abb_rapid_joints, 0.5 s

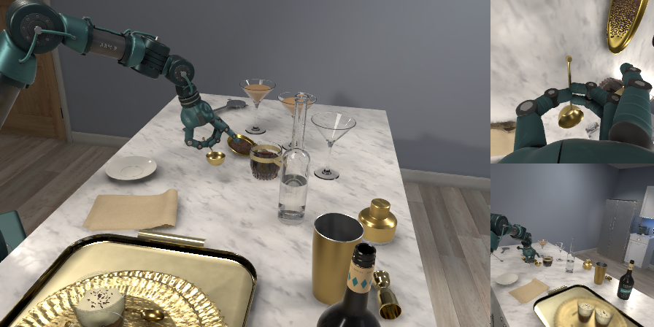R joints 3 27 92 5 41 6, 674 -61 82, 33 -9 -94, 92 -21 34, 0, tips 0 -10 129, 35 78 145, 12 5 131, -12 5 131, -35 78 145. Camera 89 -1104 645, 50 73 -46, 83 -55 3
MoveAbsJ [3.1,27.0,92.1,5.4,41.3,5.7], vmax, fine, tool0;
g_MoveTo 0.0;
Set_thumb [0.0,-9.7,128.5];
Set_index [34.5,78.4,145.0];
Set_middle [11.5,4.5,130.6];
Set_ring [-11.5,4.6,130.6];
Set_little [-34.5,78.1,145.3];

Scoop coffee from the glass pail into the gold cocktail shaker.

MoveAbsJ [4.4,27.2,90.0,3.0,42.3,8.0], vmax, fine, tool0;
Set_thumb [0.0,3.1,119.5];
Set_index [34.5,78.6,144.7];
Set_middle [11.5,-5.5,124.5];
Set_ring [-11.5,-6.3,123.2];
Set_little [-34.5,78.0,145.4];
